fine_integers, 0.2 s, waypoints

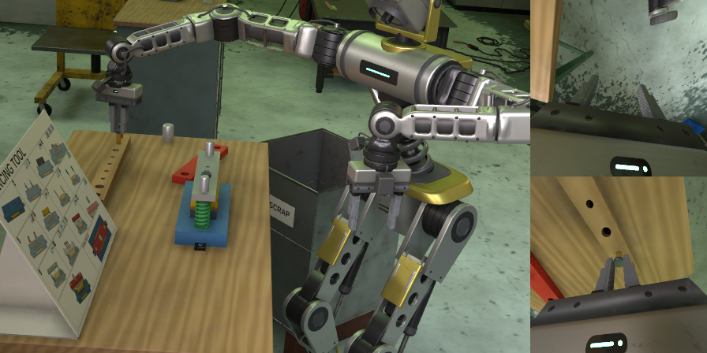R 453 -571 72, 0 0 -100, 60 -80 0, 16. L 380 280 142, 0 0 -100, -90 44 0, 68. Base. Camera 1493 1271 833, -60 -71 -38, -78 62 7
45281,-57070,7249,-29825,-9856,8,1627,37964,28047,14159,-16646,26607,-40,6834,0,0,0

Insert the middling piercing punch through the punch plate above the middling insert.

45281,-57071,8159,-29828,-9859,8,837,37962,28047,14159,-16645,26598,-56,6834,12,0,0
